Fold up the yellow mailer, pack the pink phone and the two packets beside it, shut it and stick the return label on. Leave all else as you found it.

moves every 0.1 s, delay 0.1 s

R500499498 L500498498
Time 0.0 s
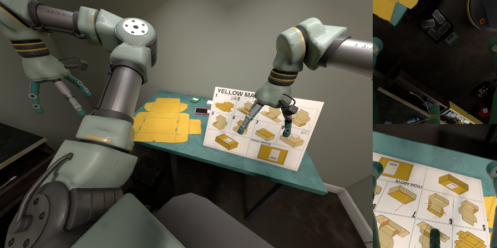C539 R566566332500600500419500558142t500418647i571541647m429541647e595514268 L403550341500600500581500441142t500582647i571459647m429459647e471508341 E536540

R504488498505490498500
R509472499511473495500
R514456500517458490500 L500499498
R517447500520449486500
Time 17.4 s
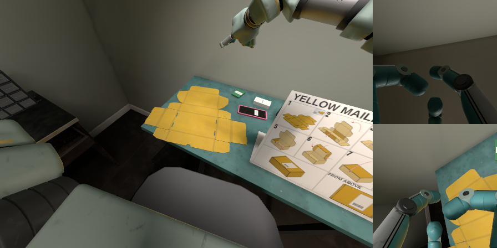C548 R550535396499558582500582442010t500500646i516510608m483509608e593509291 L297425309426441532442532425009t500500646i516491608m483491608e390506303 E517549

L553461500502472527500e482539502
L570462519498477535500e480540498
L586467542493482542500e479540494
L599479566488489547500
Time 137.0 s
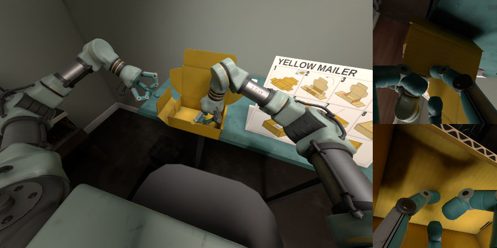C548 R524602346486599506410485540009t500500645i516509608m483509608e587561302 L468575361575564484470554579010t500501647i517491608m484491609e388557314 E517549

Rt500477510 L472480511534539498500
L474481510533539498500
L482486507524529498500
hold
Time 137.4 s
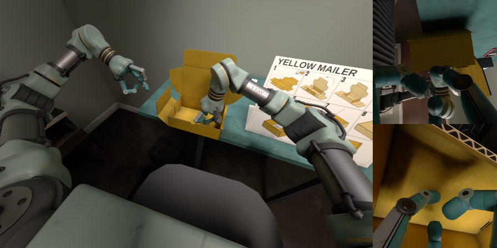C548 R524602346486599506410485540009t500501645i516509608m483509608e587561302 L458569365569569479507522597009t500500647i517491608m484491609e390551317 E517549

hold
Rt500477510
hold
hold
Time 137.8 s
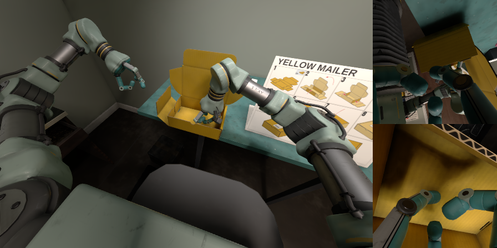C548 R524602346486599506410485540010t500501646i516509608m483509608e587561302 L455568367567571477522510597009t500500647i517491608m484491609e391549318 E517549

Lt500504502i501499504m499499503
Lt500524507i508495521m491495520
Lt500549508i529483537m471483536
Lt500566501i543475534m457475534
Lt500557494i546474518m455474518
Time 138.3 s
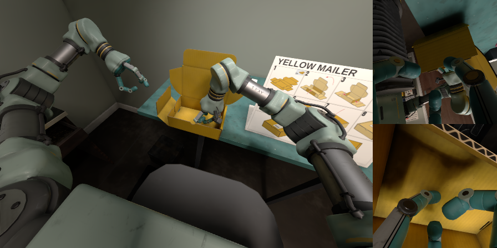C548 R524602346486599506410485540010t500501646i516509608m483509608e587561302 L455568367567571477522510597056t500534655i532482638m468482638e391549318 E517549

Lt500536492i529483503
Li514492498m486492498
hold
Lt500502499
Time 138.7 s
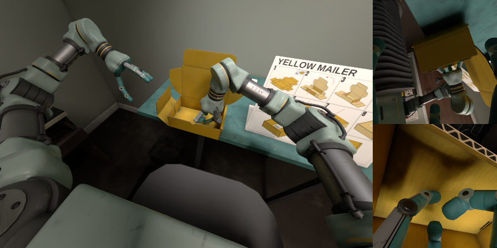C548 R524602346486599506410485540010t500501646i516509608m483509608e587561302 L455568367567571477522510597142t500581647i570460647m430460647e391549318 E517549

L499501501507507497500t500492499i493504500m507504500
L496505506519520490500t500488499i490506500m511506500
L493509509530532484500t500489500i490505500
Rt500476509 L492511511537540480500t500492499i491505499m509505499
L493510509541542478500t500494500i491505500m510505500
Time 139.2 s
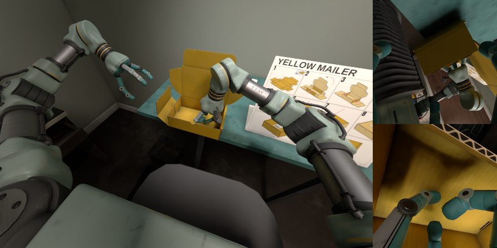C548 R524602346486599506410485540010t500501646i516509608m483509608e587561302 L454569368569569477537494593125t500571647i561465647m439465647e391549318 E517549

L494508507543542477500t500495500i490506500m510506500
L495508503544540477500t500494500i491505500m505503500
Rt500476510 L496510499544539477500t500493500i496502500m504503500
L500520494543536477500t500492500i497502500m504502500
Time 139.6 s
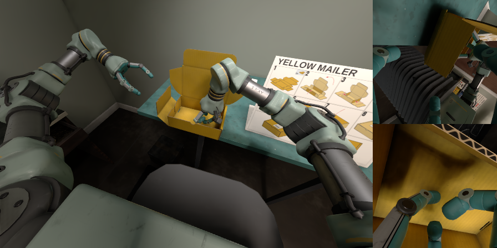C548 R524602346486599506410485540009t500501645i516509608m483509608e587561302 L452572371574562474564446555104t500563647i550471647m450471647e393551319 E517549

L507536489541533478500t500501500i497502500
L517546484534527480500t500493500i485509498m515508499
L528548482526519484500t500497500i499500500m501501500
L536539481516512488500t500498500i501499500m499500500
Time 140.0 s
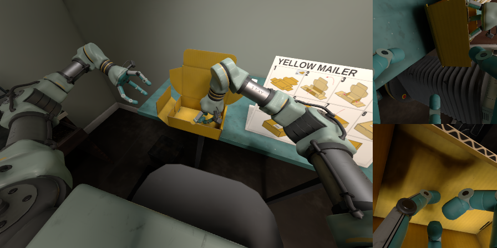C548 R524602346486599506410485540009t500501646i516509608m483509608e587561302 L453581368578555472558418500092t500558647i544475647m455474647e391557317 E517549

Rt500477510 L542529482508506492500t500499500i507496501m494497500
L546518481t500499500
L549509481i502499500
L550502481500500502500
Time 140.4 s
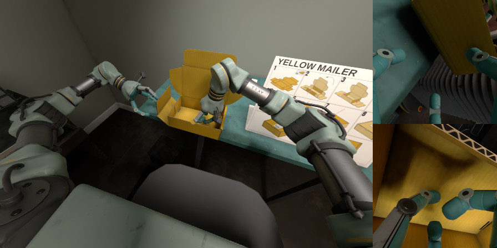C548 R524602346486599506410485540010t500501646i516509608m483509608e587561302 L465592363581551470547414482091t500554647i546473647m454474646e391566315 E517549

L549497482502499508500
L545494484505499514500
L539493486508500520500
Rt500477509 L530494489509500525500
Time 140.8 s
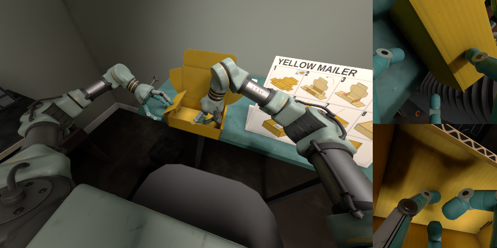C548 R524602346486599506410485540010t500501646i516509608m483509608e587561302 L480593357578556471552417481092t500554647i547473647m454473646e394567317 E517549

L523497491510500527500
L516499494510500529500
L513501495511500529500
L509501497509500524500
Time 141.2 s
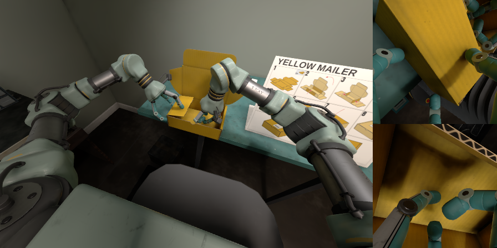C548 R524602346486599506410485540010t500501646i516509608m483509608e587561302 L488592354560577478573436474092t500554647i547473647m454473646e400561324 E517549

Rt500476509 L506500498507499516500
hold
hold
Rt500476510
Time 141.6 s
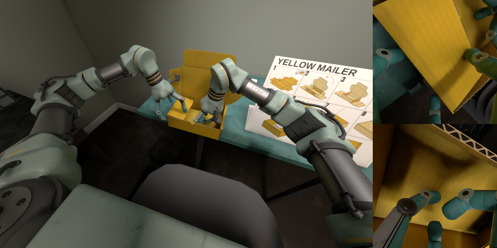C548 R524602346486599506410485540010t500501645i516509608m483509608e587561302 L489593354542590485584456469092t500554647i547473647m454473646e405555328 E517549

hold
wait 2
L501500499i493504500m508504500
L501501499500500502500i490506500m511506500
L501501499501500503500i490506500m511506500
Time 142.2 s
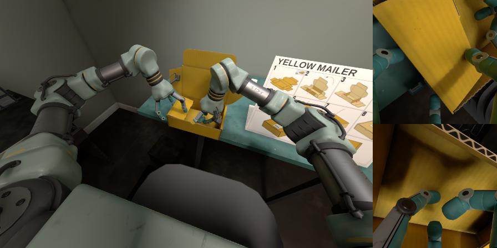C548 R524602346486599506410485540009t500501645i516509608m483509608e587561302 L489593354542590486584456469090t500554647i546473647m454474646e406555328 E517549

Rt500477510 L501501500501500505500i490506500m510507500
L501501499502501506500i490507500m510507500
L502502499502500507500i490507500m510508500
Rt500478510 L502502499502500507500i489508500m510508500
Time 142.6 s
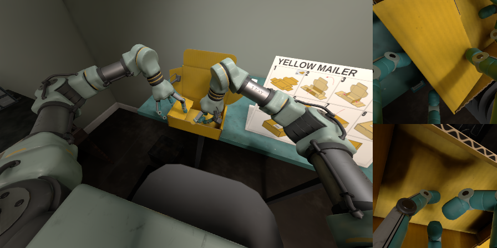C548 R524602346486599506410485540009t500501646i516509608m483509608e587561302 L489594354538592487586460469077t500555647i536477647m464477647e407554329 E517549

L502502499502500507500i489508499m510508499
L502502499503500506500i488509499m511509499
Rt500477509 L502502499503501506500i488509499m511509499
Rt500476509 L502502499502500506500i488510499m511509499
